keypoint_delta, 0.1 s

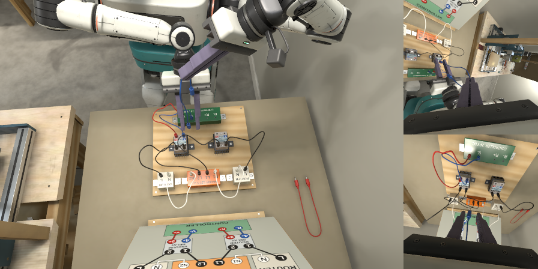R -50 704 343, 4 83 -55, 100 0 7, 34. L -42 455 347, -70 71 -5, -63 -66 -42, 2. Base. Camera 930, -2 91 40, 100 2 0

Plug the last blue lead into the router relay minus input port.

R500500500534500502467500498 L500500500497497498503503502 B500500500
